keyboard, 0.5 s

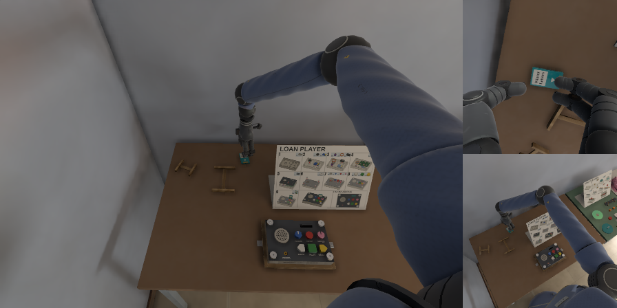R 67 867 820, -1 100 -1, 27 -1 -96, 46, tips 0 -35 159, 15 34 160, -15 34 160. Base. Camera 924, 0 74 67, 100 0 0

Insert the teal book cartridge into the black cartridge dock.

> a1 r1 w11 i1 q54
